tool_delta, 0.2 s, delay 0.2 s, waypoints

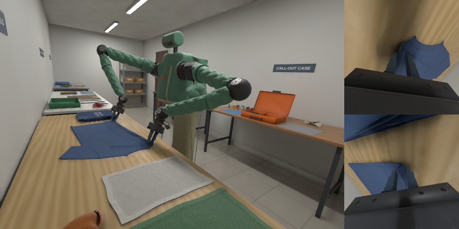R -531 431 1469, -35 89 -31, 67 46 58, 24. L -122 436 1002, -35 89 -31, -66 -46 -59, 24. Base. Camera 1264, 1 24 97, 100 -6 0

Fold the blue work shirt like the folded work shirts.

R522491471500500500512 L528512473500500500512 B500500500
